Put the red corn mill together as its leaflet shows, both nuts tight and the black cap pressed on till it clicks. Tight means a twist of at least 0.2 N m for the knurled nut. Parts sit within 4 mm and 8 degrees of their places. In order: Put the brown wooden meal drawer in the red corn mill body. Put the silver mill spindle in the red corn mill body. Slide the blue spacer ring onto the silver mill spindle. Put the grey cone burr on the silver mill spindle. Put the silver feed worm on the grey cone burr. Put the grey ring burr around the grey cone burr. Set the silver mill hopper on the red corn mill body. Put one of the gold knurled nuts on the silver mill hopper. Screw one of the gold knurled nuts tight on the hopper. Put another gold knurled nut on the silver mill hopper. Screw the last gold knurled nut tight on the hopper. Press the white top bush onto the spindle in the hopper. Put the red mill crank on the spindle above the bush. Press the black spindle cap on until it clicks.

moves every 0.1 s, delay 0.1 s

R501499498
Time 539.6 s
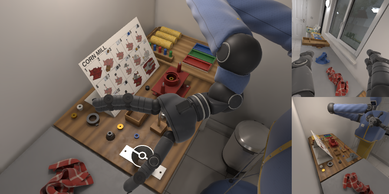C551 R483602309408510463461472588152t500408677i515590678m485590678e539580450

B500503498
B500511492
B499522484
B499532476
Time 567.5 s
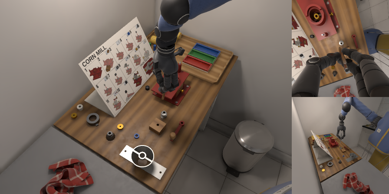C551 R517663406502600498555497417000t500490675i515512678m485501674e616541423

R514487548500481498500e513495498
R514490549500481498500e511497499
R515497550499481498500t500514494i500481491e507500500
R514503549499483498500e503502501
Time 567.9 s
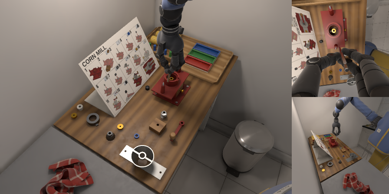C551 R524659427505600498576494436000t500490675i515512678m485501674e623539422

R512513540500488499500
R509522529501492499500
R505525516
R501520504
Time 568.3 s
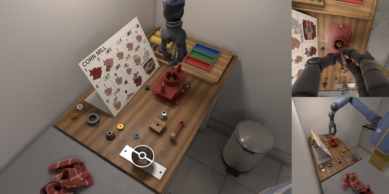C551 R529666444507600497586492449000t500490675i515512678m485501674e624541423

R500511498
hold
hold
hold
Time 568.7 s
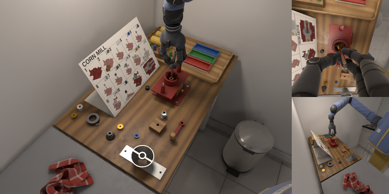C551 R529670444507600498586492449000t500490675i515512678m485501674e623544425

hold
R499500498
R499501497
R500502497501500500500
R500503497
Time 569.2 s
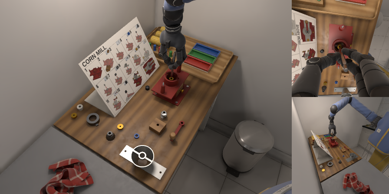C551 R529671444507600498586493449000t500490675i515512678m485501674e623545425

R500503497
R499503497
R499502498t500513494i500480490
R499502498
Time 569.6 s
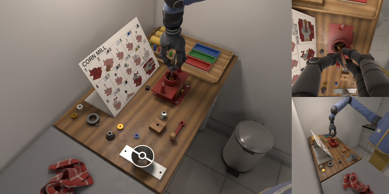C551 R529673443507600499586493449000t500490675i515512678m485501674e623546426

R500501498
R500501498
R500498499
hold
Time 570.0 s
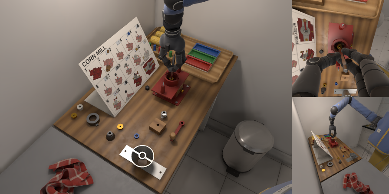C551 R529674443507600499586493449000t500490675i515512678m485501674e622546426

hold
hold
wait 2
R500494498
R500490498500500501500
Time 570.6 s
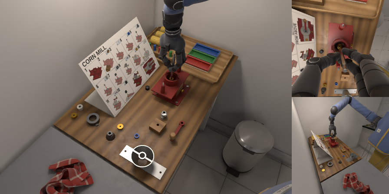C551 R529674443507600499586493449000t500490675i515512678m485501674e623546426

hold
hold
hold
R499498499
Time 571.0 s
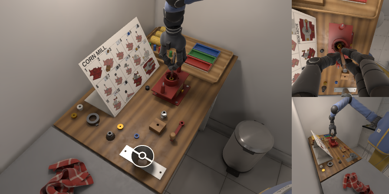C551 R529672443506600499586494449000t500490675i515512678m485501674e624546425

hold
R499499498500500499500
R499501497
R499502497
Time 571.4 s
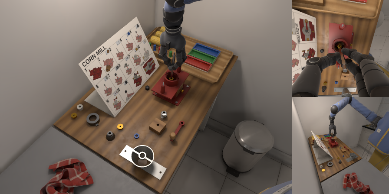C551 R529672443507600498586493449000t500490675i515512678m485501674e623545425

R500502498
R500501499
R500501499
R499501498
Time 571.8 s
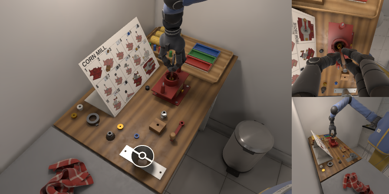C551 R529673443507600498586493449000t500490675i515512678m485501674e623546426

R499501498
R500498499
hold
hold
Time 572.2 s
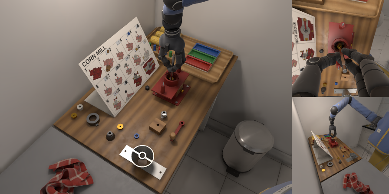C551 R529674443507600498586493449000t500490675i515512678m485501674e622547426

hold
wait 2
R500494498500501500500
R500490498t500513495i500479490
hold
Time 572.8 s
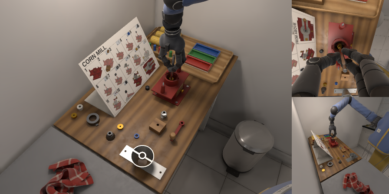C551 R529673443507600498585493448000t500490675i515512678m485501674e623546426

hold
hold
hold
hold
R499499499
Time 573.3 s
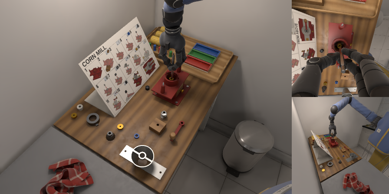C551 R529672443507600498585493448000t500490676i515512678m485501674e623546426

R498500500500499500500
R498502500
R499502500
R500501499
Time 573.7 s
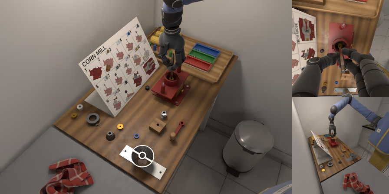C551 R528673443507600498586493449000t500490676i515512678m485501674e622547426

R500501498
R500501498
R499501499
R500498499
